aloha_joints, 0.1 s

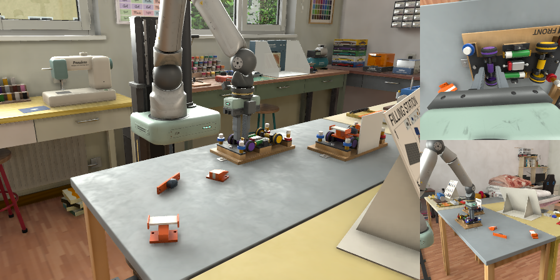R joints 21 22 29 125 -18 37 20, 441 35 67, 0 0 -100, -2 100 0, 24. Torso joints 464. Camera 1189 -623 373, -77 56 -31, 58 81 0
[0.359, 0.381, 0.513, 2.181, -0.315, 0.646, 0.356, 0.22, 0.464]

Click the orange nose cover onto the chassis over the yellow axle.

[0.429, 0.358, 0.545, 2.139, -0.288, 0.709, 0.214, 0.22, 0.464]
